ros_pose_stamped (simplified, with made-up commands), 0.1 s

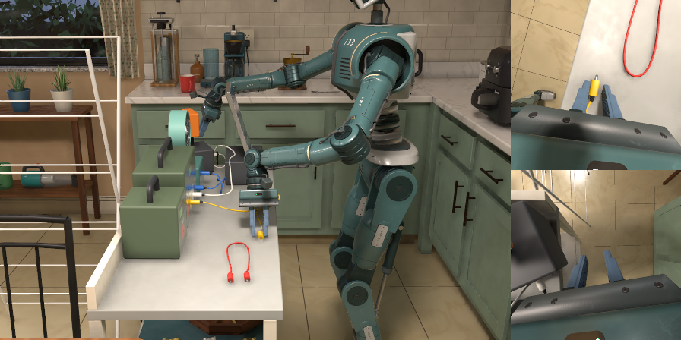R 638 -392 910, 41 -10 -91, 17 -97 18, 30. L 405 385 815, -3 42 -91, 100 6 0, 24. Base. Camera 417 1870 1494, 0 -95 -31, -100 0 0
right_pose: {position: {x: 0.6380, y: -0.3923, z: 0.9096}, orientation: {x: 0.971, y: 0.103, z: 0.202, w: 0.071}}
right_gripper: {position: 0.0305}
left_pose: {position: {x: 0.4052, y: 0.3848, z: 0.8151}, orientation: {x: -0.669, y: -0.711, z: -0.146, w: 0.156}}
left_gripper: {position: 0.0236}
base: {forward: 0.0000, left: 0.0000, turn_left: 0.000}

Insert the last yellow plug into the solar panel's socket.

right_pose: {position: {x: 0.6383, y: -0.3921, z: 0.9097}, orientation: {x: 0.971, y: 0.103, z: 0.202, w: 0.071}}
left_pose: {position: {x: 0.4051, y: 0.3852, z: 0.8119}, orientation: {x: -0.669, y: -0.711, z: -0.144, w: 0.160}}
left_gripper: {position: 0.0004}
